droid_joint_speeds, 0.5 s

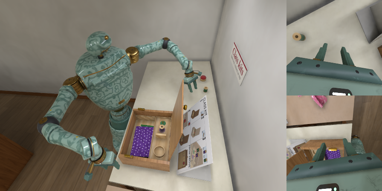R joints 102 46 -90 74 -118 103 40, 594 -316 238, 11 10 -99, -69 -71 -15, 55. L joints 80 85 -87 102 95 -62 34, 481 490 124, 41 -2 -91, -5 -100 0, 45. Torso joints 324. Base. Camera 952 -276 959, -61 37 -70, 63 76 -14

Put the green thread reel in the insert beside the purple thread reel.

[0.00, 0.00, 0.00, 0.00, 0.00, 0.00, 0.00, 0.50, -0.22, -0.04, 0.05, -0.87, 0.64, 0.34, -1.20, 0.49, 0.000, 0.000, 0.000, 0.000]
